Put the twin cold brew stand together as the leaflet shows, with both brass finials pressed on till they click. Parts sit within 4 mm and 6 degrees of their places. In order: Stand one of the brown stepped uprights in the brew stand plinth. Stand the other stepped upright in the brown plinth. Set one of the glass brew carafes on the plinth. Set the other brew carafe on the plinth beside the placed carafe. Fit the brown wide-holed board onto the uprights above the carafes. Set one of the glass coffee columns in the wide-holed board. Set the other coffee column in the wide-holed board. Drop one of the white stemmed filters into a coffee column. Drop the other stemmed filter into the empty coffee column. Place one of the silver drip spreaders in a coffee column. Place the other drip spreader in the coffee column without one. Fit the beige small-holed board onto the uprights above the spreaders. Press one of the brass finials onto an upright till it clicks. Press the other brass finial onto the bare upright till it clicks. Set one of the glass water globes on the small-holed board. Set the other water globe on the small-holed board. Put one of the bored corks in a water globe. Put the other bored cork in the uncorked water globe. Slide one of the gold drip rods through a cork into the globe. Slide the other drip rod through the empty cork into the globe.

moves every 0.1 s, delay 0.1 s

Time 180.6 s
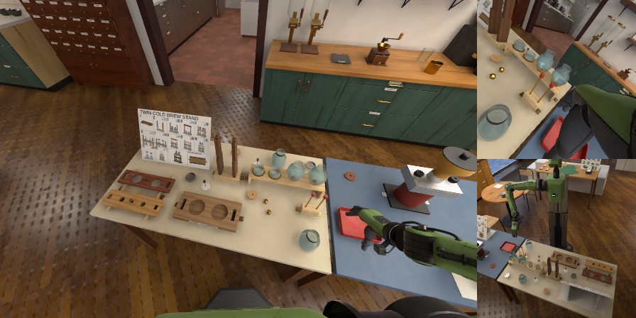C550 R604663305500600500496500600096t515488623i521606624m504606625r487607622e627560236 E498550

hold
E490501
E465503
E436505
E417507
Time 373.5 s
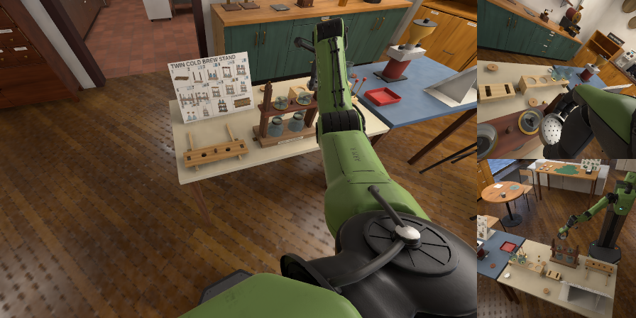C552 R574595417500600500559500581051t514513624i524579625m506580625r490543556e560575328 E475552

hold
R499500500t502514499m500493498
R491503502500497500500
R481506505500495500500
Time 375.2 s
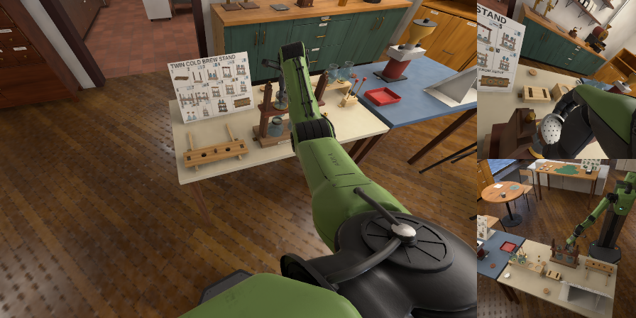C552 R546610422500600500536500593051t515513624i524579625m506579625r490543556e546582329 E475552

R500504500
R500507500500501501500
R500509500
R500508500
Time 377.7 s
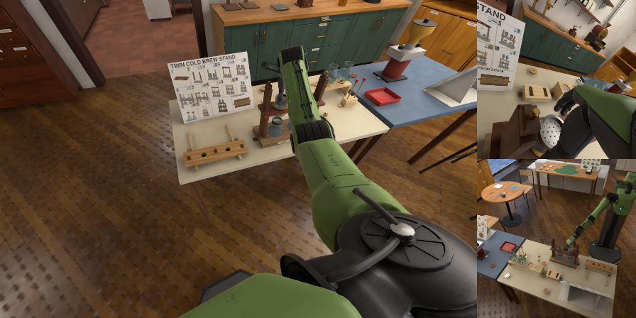C552 R546610422499600500537500593076t515501625i524592625m506592625r490540566e546582329 E475552

R501472484499504501500
R502485470498510501500
R503501460498514501500
R502510457498514501500
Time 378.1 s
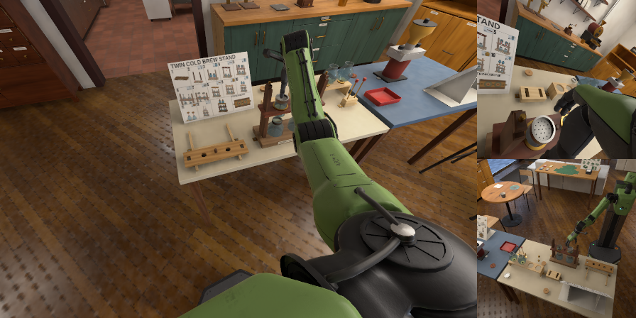C552 R547602411498600499548502588076t515501625i524592625m506593625r490540566e550587326 E475552

R500514463498512501500
R500512472498509501500
R500508483499505500500
R500504492499502500500
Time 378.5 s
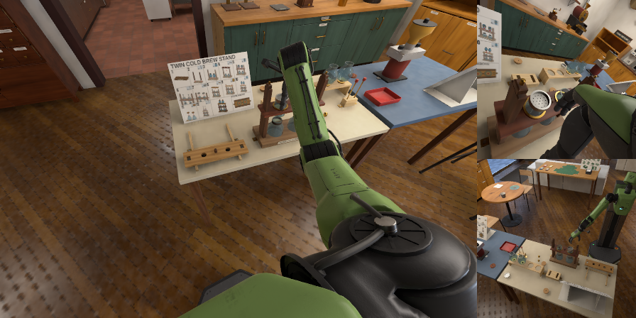C552 R547606400497600498559504581076t515501625i524592625m506593625r490540566e554596320 E475552

hold
hold
R499500500
hold
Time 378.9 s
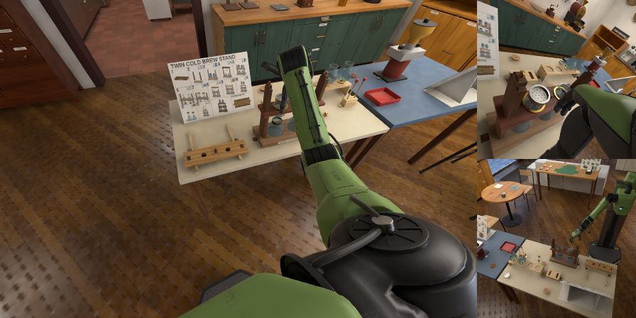C552 R547606399497600497559504580076t515501625i524592625m506593625r490540566e554596320 E475552

hold
B500500496
B500500488
B500500477
B500500468
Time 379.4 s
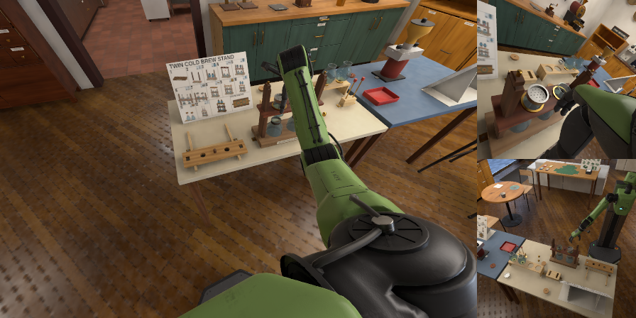C552 R547606399497600497559504580076t515501625i524592625m506593625r490540566e556596319 E475552

R502500500 B500500460
B500500453
B500500445
R500499499 B500500438
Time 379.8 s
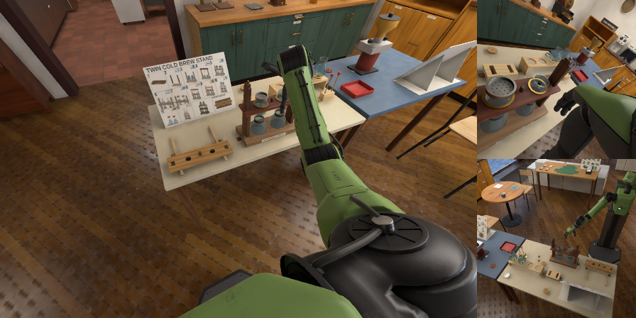C552 R548606399497600497559504580076t515501625i524592625m506593625r490540566e557596319 E475552

R501499499 B500500432
B500500427
R501500500500500500500 B500500422
B500500419
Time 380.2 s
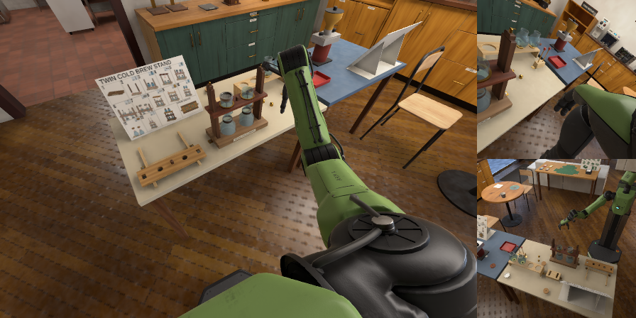C552 R548606399497600497560504580076t515501625i524592625m506593625r490540566e558596318 E475552

B500500416
B500500415
B500500415
B500500416
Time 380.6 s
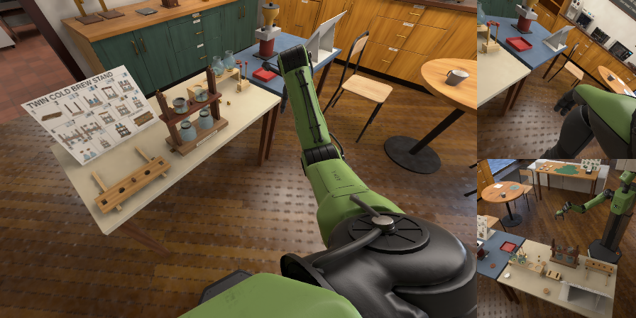C552 R548606399497600497560504580076t515501625i524592625m506593625r490540566e554596320 E475552

B500500417
B500500420
B499500424
B499500429
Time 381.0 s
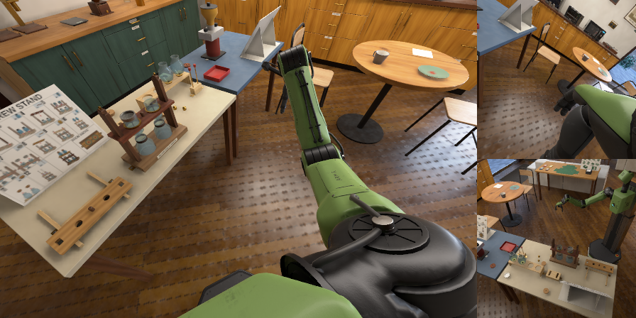C552 R548606399497600497560504580076t515501625i524592625m506593625r490540566e557596319 E475552

B500500434
R499500499 B500500440
B500500447
B500500455
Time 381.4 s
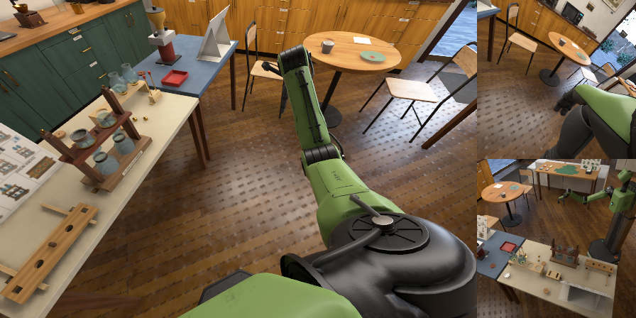C552 R548606399497600497559504580076t515501625i524592625m506593625r490540566e554596320 E475552

B500500463
R499500500 B500500472
B500500481
B500500491
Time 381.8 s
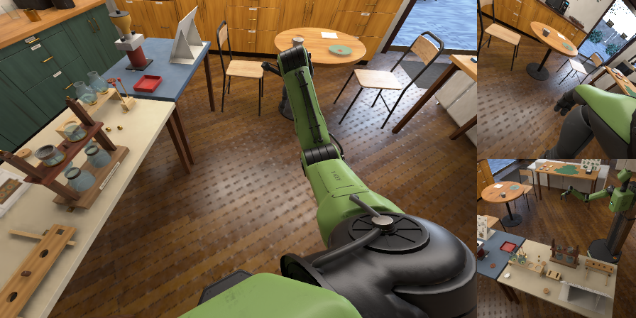C552 R547606399497600497559504580076t515501625i524592625m506593625r490540566e555596320 E475552

R499499500 B502500498
B506500500
R499500500 B512500501
B519500501
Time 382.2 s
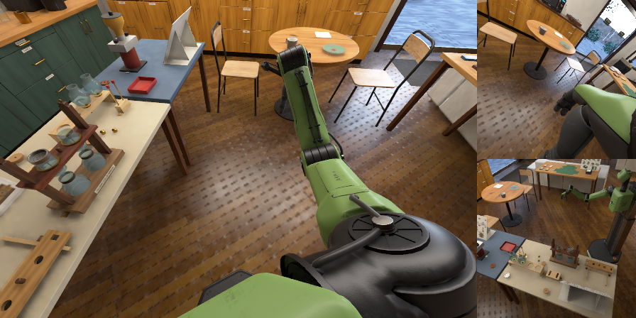C552 R547606399497600497559504580076t515501625i524592625m506593625r490540566e554596321 E475552

B526500501
B532500501
B537500501
B543500502
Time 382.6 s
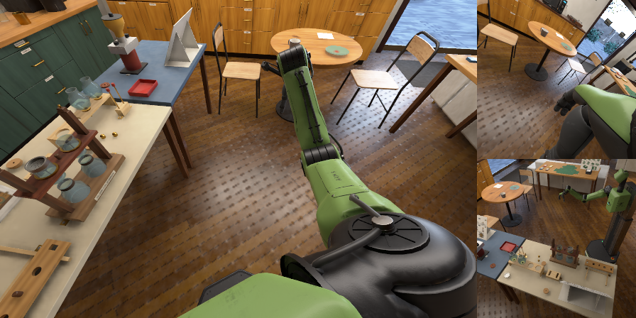C552 R547606399497600497559504580076t515501625i524592625m506593625r490540566e553596322 E475552

B548500502
B553500501
B558500501
B562500501
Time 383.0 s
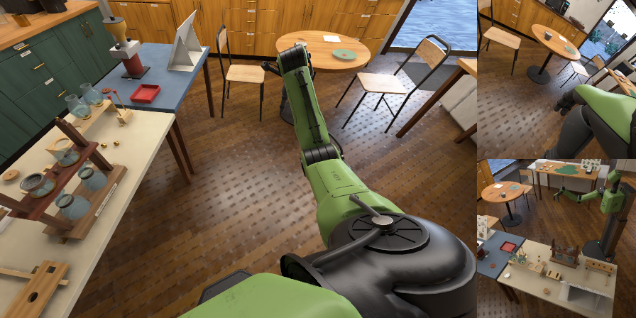C552 R547606399497600497559504580076t515501625i524592625m506593625r490540566e554596320 E475552

B565500501
B568500501
B571500501
B573500502
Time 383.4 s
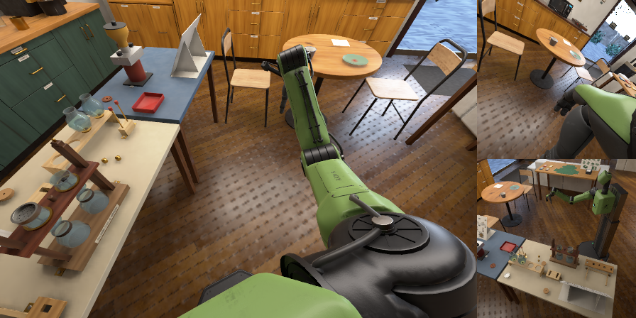C552 R547606399497600497559504580076t515501625i524592625m506593625r490540566e554596320 E475552

B575500502
B576500502
B576500501
B576500501
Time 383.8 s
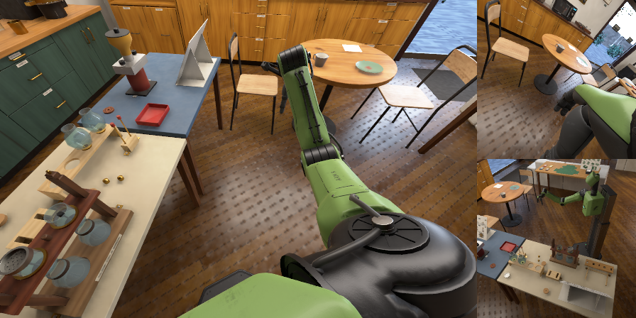C552 R547606399497600497559504580076t515501625i524592625m506593625r490540566e553596323 E475552

B576500501
B574500501
B572500501
B570500501
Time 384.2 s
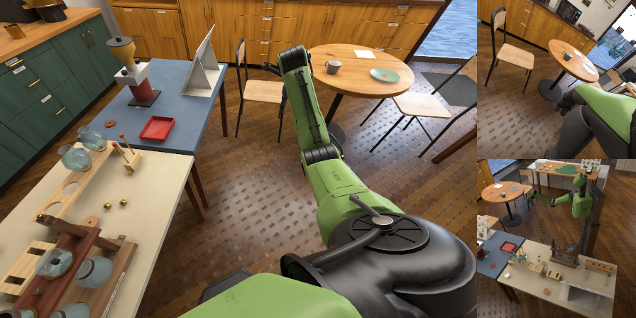C552 R547606399497600497559504580076t515501625i524592625m506593625r490540566e553596323 E475552

B567500501
B564500502
B561500502
B556500501
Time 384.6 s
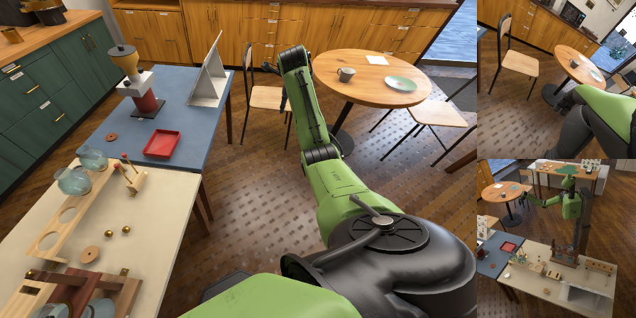C552 R547606399497600497559504580076t515501625i524592625m506593625r490540566e553596323 E475552

B551500501
B546500501
B542500501
B536500500
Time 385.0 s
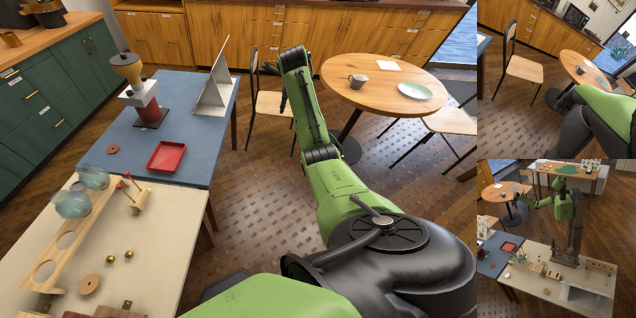C552 R547606399497600497559504580076t515501625i524592625m506593625r490540566e554596320 E475552

B529500500
B523500500
B517500500
B511500500
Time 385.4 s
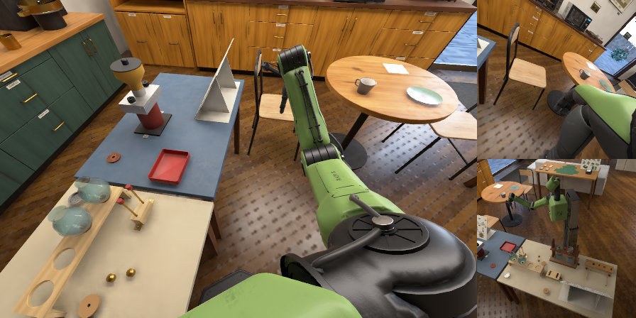C552 R547606399497600497559504580076t515501625i524592625m506593625r490540566e554596320 E475552

hold
B501500504
B499500510
B500500520
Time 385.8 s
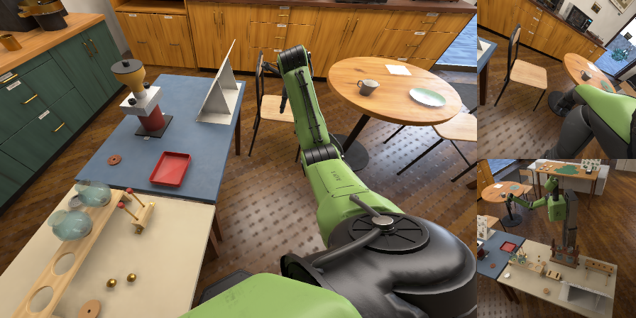C552 R547606399497600497559504580076t515501625i524592625m506593625r490540566e554596320 E475552

B500500528
R498500501 B500500537
R498500500500500500500 B500500544
B500500551
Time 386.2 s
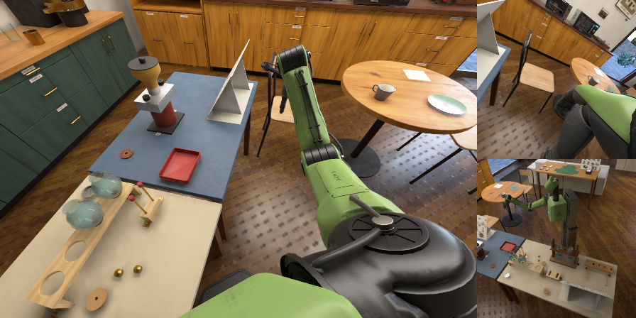C552 R547606399496600497559504580076t515501625i524592625m506593625r490540566e554596320 E475552

R499500500 B500500557
B500500563
B500500569
R499499500 B500500574
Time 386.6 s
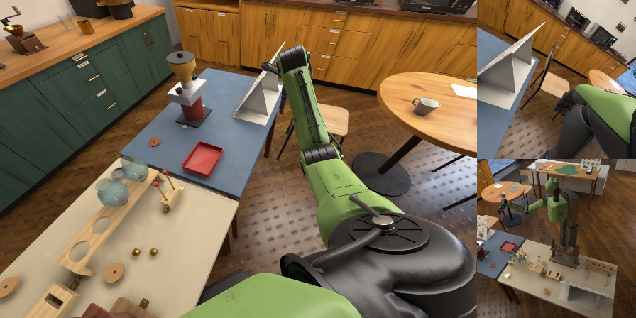C552 R547606399496600497559504580076t515501625i524592625m506593625r490540566e551596321 E475552

R499499500500499500500 B500500578
B500500581
R499500500 B500500584
B500500585
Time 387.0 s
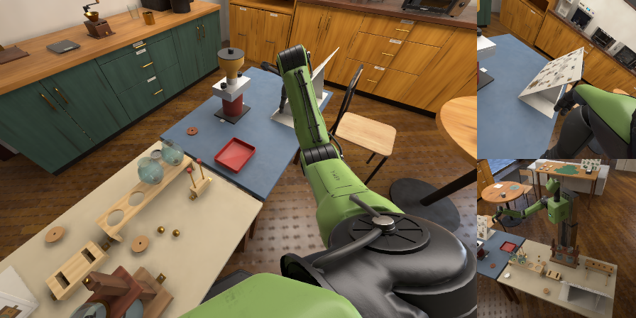C552 R547606399497600497559504581076t515501625i524592625m506593625r490540566e551596322 E475552

B500500586
B500500586
B500500585
B500500583
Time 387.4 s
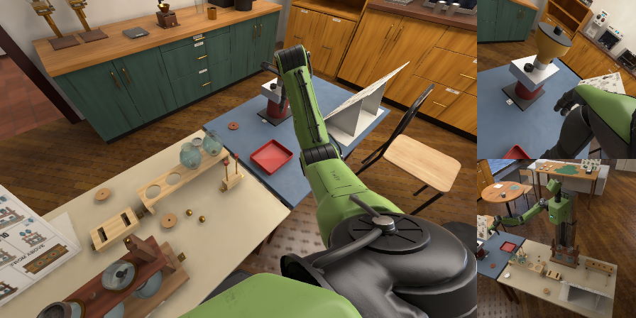C552 R547606399497600497559504581076t515501625i524592625m506593625r490540566e554596320 E475552

B500500582
B500500578
B500500574
B500500568
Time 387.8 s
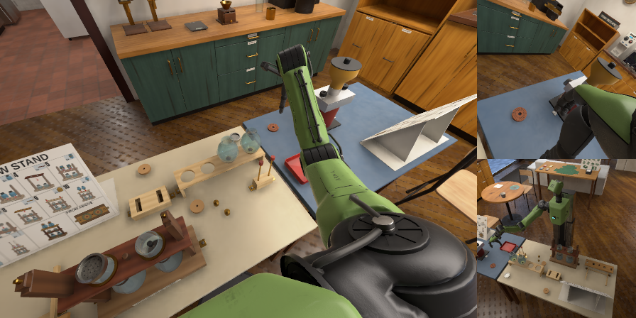C552 R547606399497600497559504581076t515501625i524592625m506593625r490540566e551596321 E475552

B500500563
B501500557
R500500499 B501500550
R501500500 B500500543
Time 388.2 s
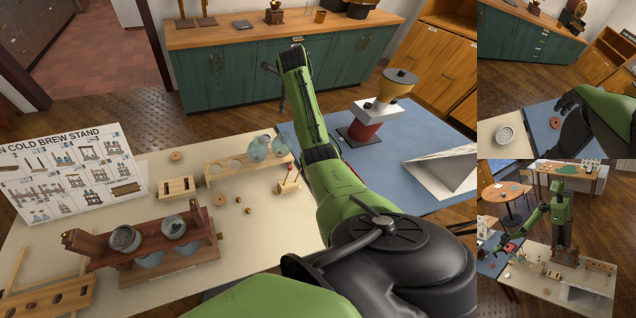C552 R547606399497600497559504581076t515501625i524592625m506593625r490540566e554596320 E475552

B500500535
B500500527
R500499499500501500500 B500500519
R500500500 B500500510
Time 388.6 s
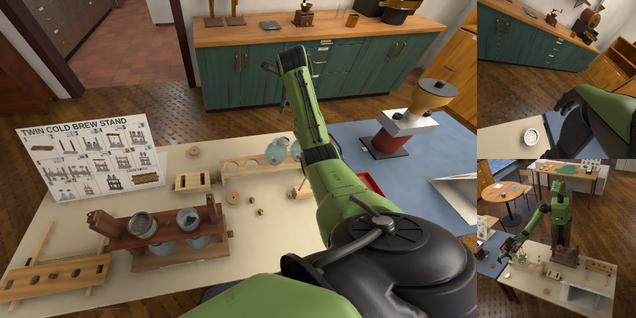C552 R547606399497600497559504581076t515501625i524592625m506593625r490540566e554596320 E475552

R501500500
R501500500
hold
hold
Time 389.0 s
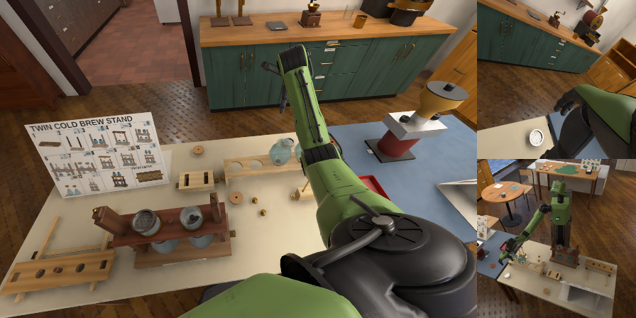C552 R547606399497600497559504580076t515501625i524592625m506593625r490540566e554596320 E475552

hold
R503509505499501500500
R507520510499502501500
R510534515498503501500
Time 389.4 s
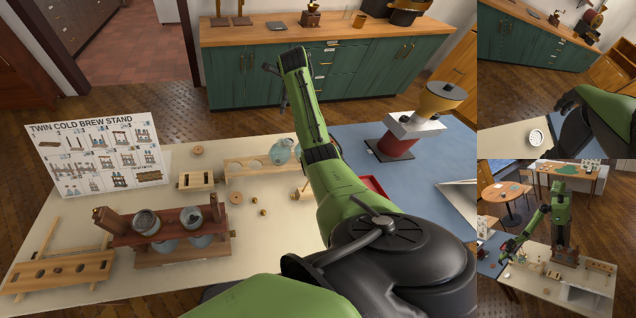C552 R549610401496600496560506579076t515501625i524592625m506593625r490540566e554596320 E475552

R513543517498504502500
R516550515498505502500
R517553512498504502500
R518556508498504501500
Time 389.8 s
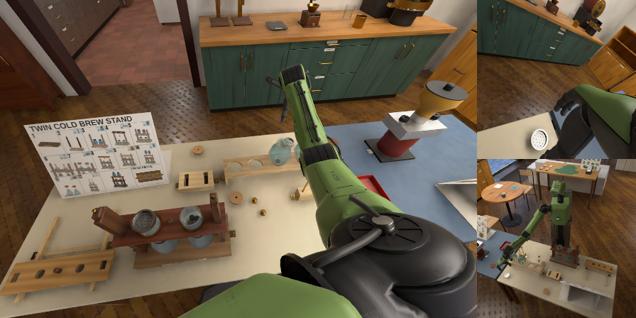C552 R555630407493599492565510575076t515501625i524592625m506593625r490540566e553596320 E475552

R518556504499504501500
R516552500499503501500
R513547497499502501500
R509536496
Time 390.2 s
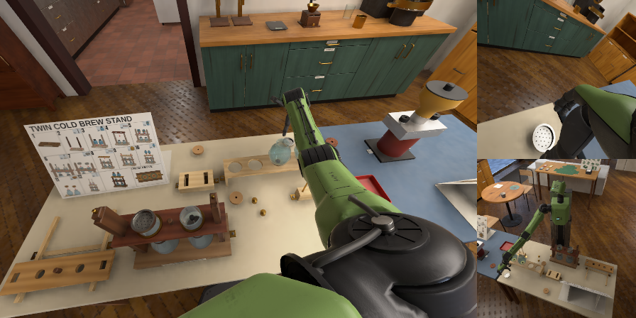C552 R562654407490599489568514572076t515501625i524592625m506593625r490540566e552597320 E475552

R505525497500499500500
R502513498
hold
hold
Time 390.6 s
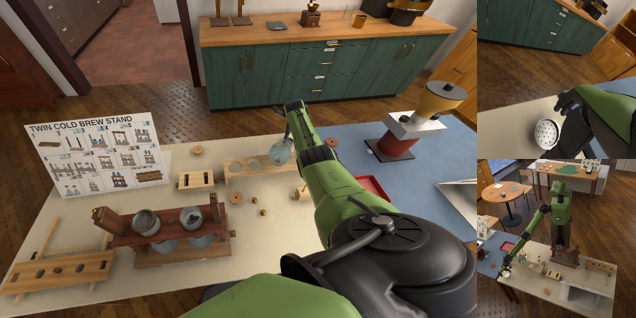C552 R562659407491599490567514573076t515501625i524592625m506593625r490540566e552597320 E475552

hold
R500508500500498500500
R499516500500496500500
R499518500500495500500
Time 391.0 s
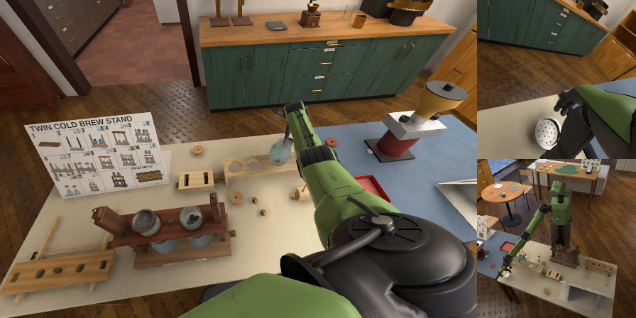C552 R562662407491599489565514575076t515501625i524592625m506593625r490540566e551597320 E475552

R499514500500496500500
R500507500
R500502500
hold
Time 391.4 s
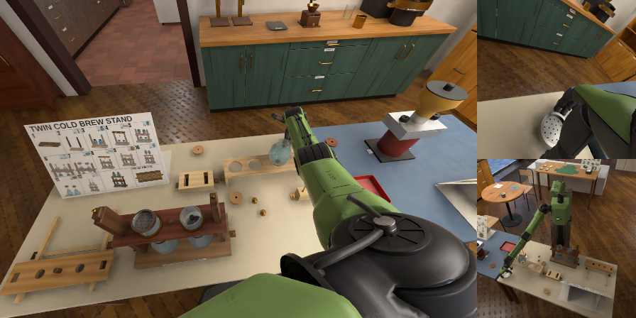C552 R562666407491599489562514577076t515501625i524592625m506593625r490540566e550596321 E475552

hold
Rt500503500i500495500m500495500
hold
Rt500503500m500495500
Rt500503500i500495500m500495500
Rt500503500i500495500m500495500
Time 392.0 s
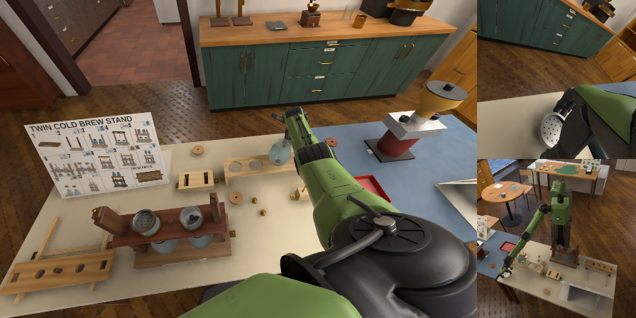C552 R562666407491599489562514577069t515504625i524587625m506587625r490540566e550596321 E475552

Rt500503500i500495500m500495500
Rt500503500i500495500m500495500
Rt500503500i500495500m500495500
Rt500503500i500495500m500495500
